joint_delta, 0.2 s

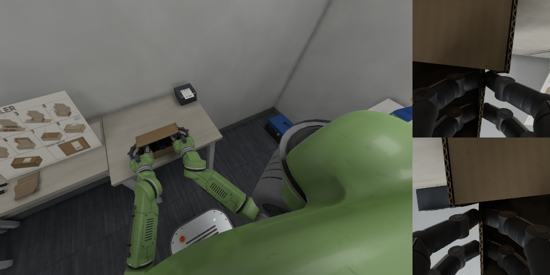R joints -26 -47 54 92 -37 -45 -23, 537 -103 878, 96 -5 -29, 8 99 9, 0, tips 18 -7 146, 18 6 146, -18 6 146, -18 -7 146. L joints -26 -29 25 110 127 49 123, 540 92 875, 96 1 -29, -4 99 -9, 0, tips 19 8 146, 18 -5 145, -18 -8 146, -18 6 145. Torso joints 631. Base. Camera 94 -33 1466, 50 -26 -83, -46 -89 0

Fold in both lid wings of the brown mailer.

R500502498496500501499500t500499500i500501500m500501500r500499500 L499501502499502504494500t500501500i500499500m500499500r500501500 B500500500
